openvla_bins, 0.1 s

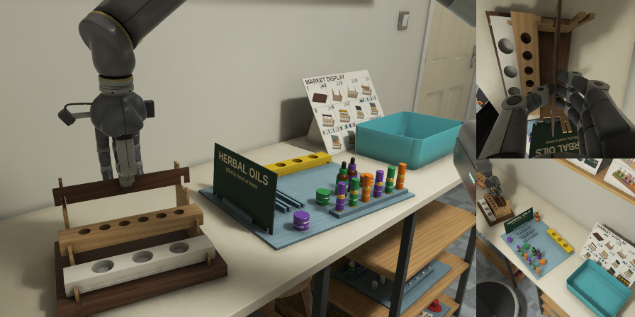R -228 35 777, -5 90 44, -42 -42 81, 0, tips 0 -12 174, 30 9 178, 0 9 177, -30 9 177. Base. Camera 475, 0 -94 -34

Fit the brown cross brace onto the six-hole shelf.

128 130 128 128 128 128 0 128 128 128 128 128 128 128 128 128 128 128 128 128 128 128
